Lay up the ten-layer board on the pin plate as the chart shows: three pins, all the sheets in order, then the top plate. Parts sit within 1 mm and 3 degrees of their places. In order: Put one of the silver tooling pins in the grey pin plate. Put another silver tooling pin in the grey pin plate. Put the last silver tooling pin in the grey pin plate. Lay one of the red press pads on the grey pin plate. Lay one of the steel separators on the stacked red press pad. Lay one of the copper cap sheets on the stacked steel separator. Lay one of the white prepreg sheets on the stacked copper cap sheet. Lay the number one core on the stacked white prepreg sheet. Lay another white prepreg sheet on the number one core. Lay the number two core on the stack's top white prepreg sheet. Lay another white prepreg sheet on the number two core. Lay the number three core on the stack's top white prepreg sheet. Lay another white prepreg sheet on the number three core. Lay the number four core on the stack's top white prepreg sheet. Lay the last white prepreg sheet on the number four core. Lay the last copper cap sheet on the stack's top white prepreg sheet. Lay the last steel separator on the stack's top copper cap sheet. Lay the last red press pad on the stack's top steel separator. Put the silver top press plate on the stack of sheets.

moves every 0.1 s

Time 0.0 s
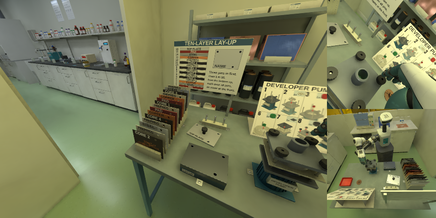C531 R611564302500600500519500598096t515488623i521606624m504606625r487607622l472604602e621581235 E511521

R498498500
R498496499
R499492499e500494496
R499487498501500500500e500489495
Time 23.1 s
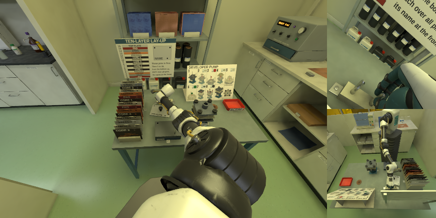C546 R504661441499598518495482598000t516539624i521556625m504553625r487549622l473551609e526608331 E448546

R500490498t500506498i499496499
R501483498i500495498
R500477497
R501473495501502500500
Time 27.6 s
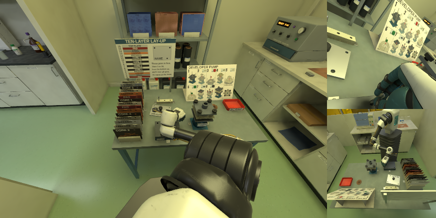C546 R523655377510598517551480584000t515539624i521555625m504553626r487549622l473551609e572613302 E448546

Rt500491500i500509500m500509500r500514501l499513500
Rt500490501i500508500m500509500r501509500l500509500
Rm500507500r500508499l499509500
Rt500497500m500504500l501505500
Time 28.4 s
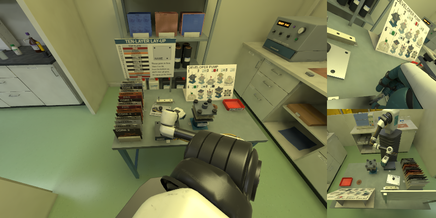C546 R523653377510598517551480584022t515529624i521565625m504565625r487565621l473567609e573612303 E448546

R491467512501496497500
R484469524501493496500
R479477536501491497500
R477488544500490498500
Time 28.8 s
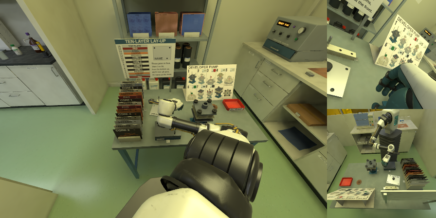C546 R517641386512597520543477588022t515529624i521565625m504565625r487565621l473567609e569608313 E448546

R477496546500489500500
R477499546500489501500
R477501546500489501500
R477502546500489501500
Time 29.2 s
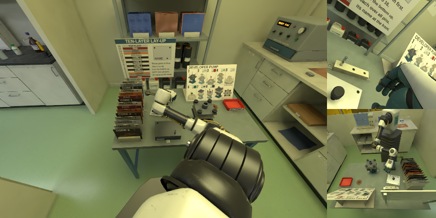C546 R508640407509598520528478593022t515529624i521565625m504565625r487565621l473567609e554613318 E448546

R477503546500489501500
R476505545500488501500
R477507543500488502500
R478509541500489502500
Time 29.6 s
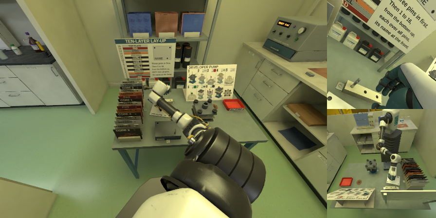C546 R498643426504598519512480597022t515529624i521565625m504565625r487565621l473567609e536613325 E448546

R481512536500489501500
R483516529500489501500
R489520519500492501500
R493522510500494500500
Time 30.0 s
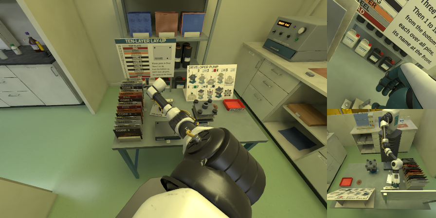C546 R492650440500598518498482598022t515529624i521565625m504565625r487565621l473567609e521607331 E448546

R497522503
R499520499501498500500
R501517497
R500514497
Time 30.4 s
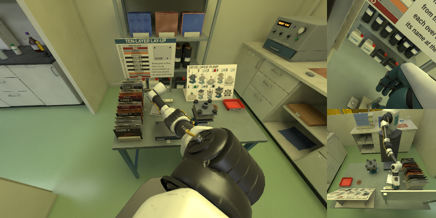C546 R491659441500598518494482598022t515529624i521565625m504565625r487565621l473567609e516606331 E448546

R500508498
hold
hold
hold
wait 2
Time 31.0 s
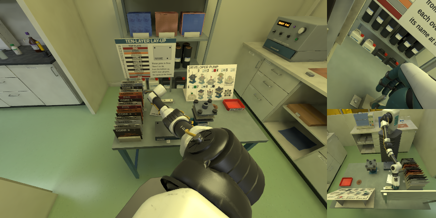C546 R491662441499598518494482598022t515529624i521565625m504565625r487565621l473567609e515606332 E448546

R502497497
R503496496
hold
R500497498
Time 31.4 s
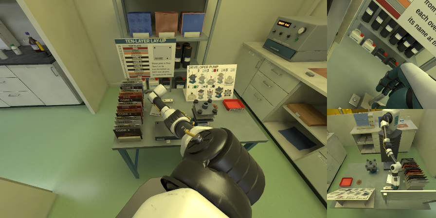C546 R491661441499598518495482598022t515529624i521565625m504565625r487565621l473567609e517607331 E448546

hold
hold
Rt500504500i500495500m500495500r500496500l500495500
hold
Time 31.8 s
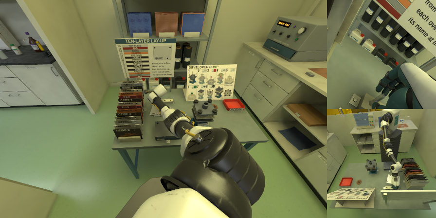C546 R491661441499598518495482598018t515530624i521562626m504563626r487564621l472565609e516607331 E448546

Ri500494500m500494500r500496500l500495500
Rt500503501i500494500m500494500r500496500l500495500
Rt500503501i500494500m500494500r500496500l500495500
Rt500504500i500494500m500494500r500496500l500494500
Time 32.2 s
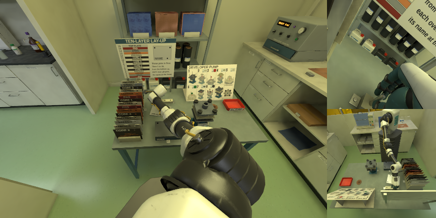C546 R491661441499598518495482598007t515534625i521555626m504555626r487558621l472558609e516607331 E448546

Rt500506500i500494500m500494500r500496500l500494500
Rt500506499r500496500
Rt500504499i500497499m500499499r500491500l500494500
Rt500508497i499496498m501498498
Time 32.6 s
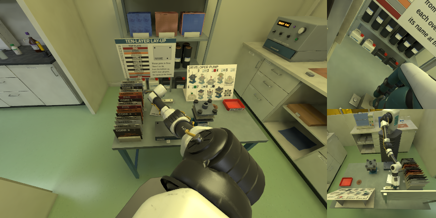C546 R491661441499598518495482598001t515536625i521551626m504553626r487551622l472552610e516607331 E448546

Rt501512495i499494497m501497497
Rt501509497i500500499
R500494498
R500488498i500502500
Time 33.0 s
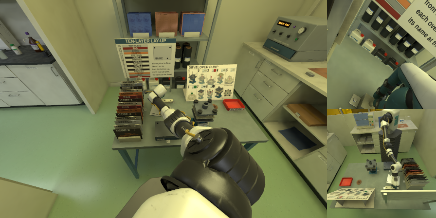C546 R491660441499598518495482598000t515537624i521548625m504554626r487548621l472550609e517607331 E448546

R501482498i500502500
R501477498500501500500
R499473494501502499500
R496471485502504498500
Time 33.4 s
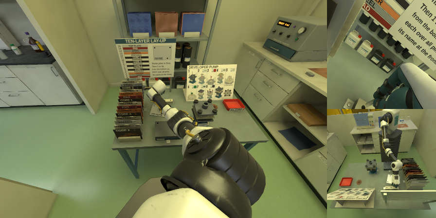C546 R491651439501598519496481598000t515537624i521549625m504554626r487548621l472550609e520608331 E448546

R494475473502506497500
R491483461502508497500t502509497i500501499m500495497
R491491451502508498500t502510496i500500499
R493496447502508498500t502511496i500500499
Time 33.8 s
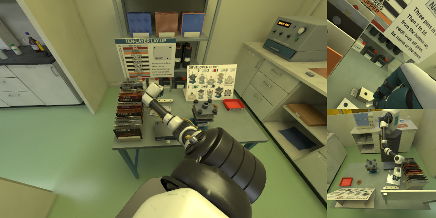C546 R488645422507597523506477597000t516538624i521548625m504554625r487548621l472550609e527616323 E448546

R496499446501507499500t501512497i500498499m501493498r500499500l500499500
R498499446499506501500m501492497
R501499446498506502500t499510497
R503500447498506502500i499497498
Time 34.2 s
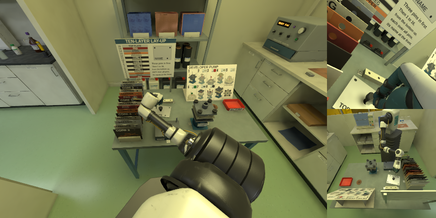C546 R488645400507597522516477596000t517539624i521548625m504554626r487547621l472549609e533624311 E448546

R504500447498505502500
R504500450497504502500
R505501455497504502500
R505501462498504502500
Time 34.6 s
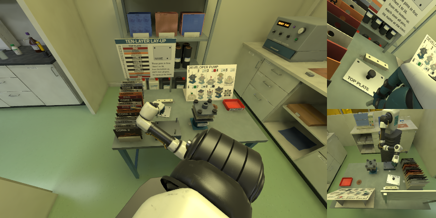C546 R490645380505598519523481595000t516538624i520547624m504554626r487547621l472549609e538630298 E448546

R504501473498503502500
R501501487t500509497i500498499m500493497
Rt500508498i500499499
hold
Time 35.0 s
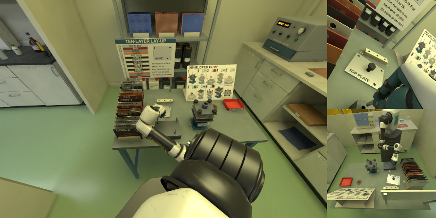C546 R491646375504598517525482595000t516537625i521547624m503553626r487547621l472549609e539632293 E448546

Rm501494497
hold
hold
R498499499
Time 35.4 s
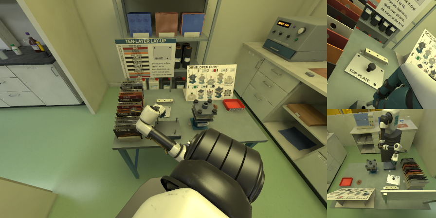C546 R490646375504598517525482595000t516537625i521547624m504553626r487547621l472549609e539632293 E448546

R498499500
R498499500
hold
hold
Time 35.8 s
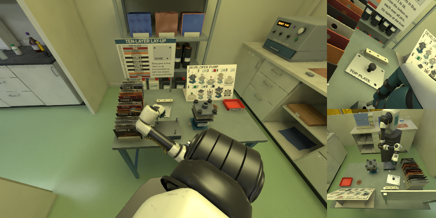C546 R490646375504598517525483595000t516537625i521547624m504553626r487547621l472549609e538632293 E448546

R499502500495500499500
R499506502490500498500
R499507502493500498500
R499507500
